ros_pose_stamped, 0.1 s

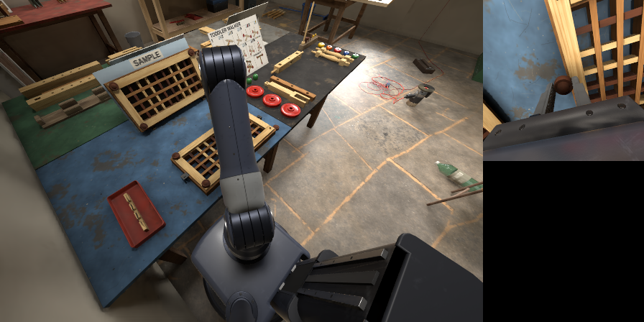R 540 -312 95, 0 1 -100, -100 -3 0, 33. Base. Head -46 56. Camera -9 101 664, 39 -41 -83, -72 -69 0
pose: {position: {x: 0.5401, y: -0.3119, z: 0.0955}, orientation: {x: -0.717, y: 0.698, z: 0.003, w: 0.003}}
gripper: {position: 0.0327}
base: {forward: 0.0000, left: 0.0000, turn_left: 0.000}
head: {pan: -0.809, tilt: 0.971}

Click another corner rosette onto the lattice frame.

pose: {position: {x: 0.5298, y: -0.3635, z: 0.0951}, orientation: {x: -0.716, y: 0.698, z: 0.001, w: 0.002}}
gripper: {position: 0.0197}
